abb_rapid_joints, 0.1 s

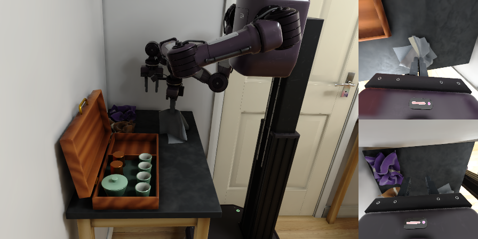R joints 8 -5 20 107 -17 -114 87, 455 -310 148, 0 0 -100, -100 -1 0, 40. L joints 70 2 -91 89 -81 -20 162, 359 -102 127, 0 -11 -99, -22 -97 11, 2. Torso joints 847. Base. Camera 454 1040 600, -10 -90 -41, -99 8 6
T_ROB_R: MoveAbsJ [8.1,-4.6,19.6,107.2,-17.1,-114.0,86.5], vmax, fine, tool0;
T_ROB_R: g_MoveTo 39.7;
T_ROB_L: MoveAbsJ [69.5,1.9,-90.9,89.2,-81.4,-20.0,162.0], vmax, fine, tool0;
T_ROB_L: g_MoveTo 2.2;
Set_torso [847.0];
Set_base [0.0,0.0,0.0];

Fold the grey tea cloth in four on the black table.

T_ROB_R: MoveAbsJ [8.2,-4.6,19.6,107.3,-17.1,-114.1,86.5], vmax, fine, tool0;
T_ROB_L: MoveAbsJ [74.4,3.6,-92.9,90.7,-79.3,-14.9,160.9], vmax, fine, tool0;
T_ROB_L: g_MoveTo 0.0;
Set_torso [846.0];
